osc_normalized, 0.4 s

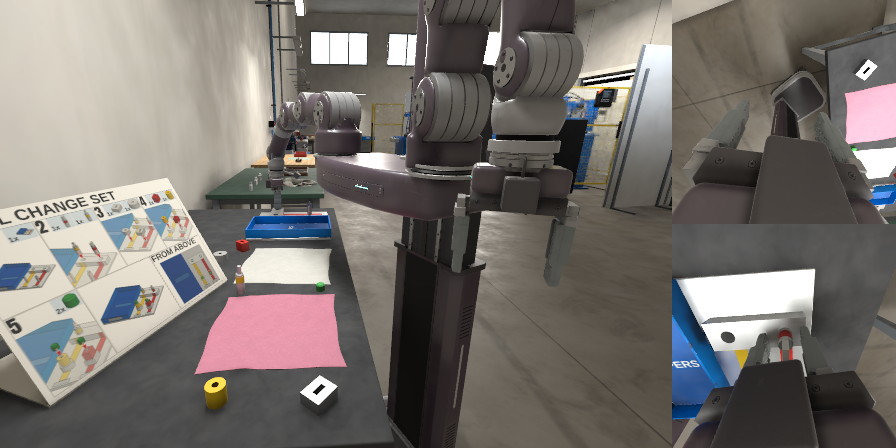R 44 -745 897, 0 -1 -100, -32 -95 1, 45. L 140 372 1070, 1 1 -100, 64 -77 0, 94. Base. Camera 501 594 1236, -47 -83 -29, -87 49 1

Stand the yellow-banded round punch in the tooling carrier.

[0.005, 0.000, 0.127, 0.000, 0.000, 0.000, 0.04, 0.000, 0.000, 0.000, 0.000, 0.000, 0.000, -1.00, 0.000, 0.000, 0.000]
